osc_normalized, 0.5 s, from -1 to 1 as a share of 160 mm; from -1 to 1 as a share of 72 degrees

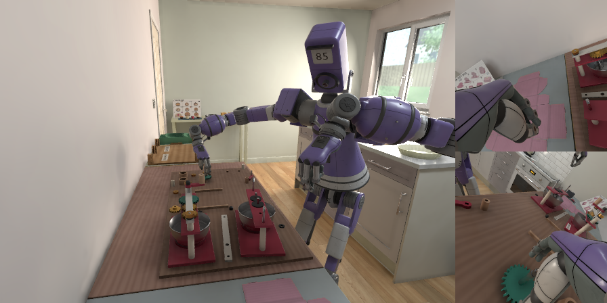R 354 -517 68, 0 0 -100, 27 96 0, 85, tips 15 -3 124, 24 97 126, 6 97 125, -10 40 66. L 531 221 274, 0 0 -100, -100 0 0, 0, tips 14 -41 124, 24 -50 125, 6 -50 125, -10 -41 61. Base. Camera 1086 544 542, -62 -73 -28, -76 65 0

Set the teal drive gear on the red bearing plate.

[-0.001, 0.006, -0.159, 0.000, 0.004, -0.084, -0.78, 0.000, 0.000, 0.000, 0.000, 0.000, 0.000, 0.000, 0.000, 0.000, 0.000, 0.000, 0.000, 0.000, 0.000, 0.000, 0.000, 0.000, 0.000, 1.00, 0.000, 0.000, 0.000, 0.000, 0.000, 0.000, 0.000, 0.000, 0.000, 0.000, 0.000, 0.000, 0.000, 0.000, 0.000]
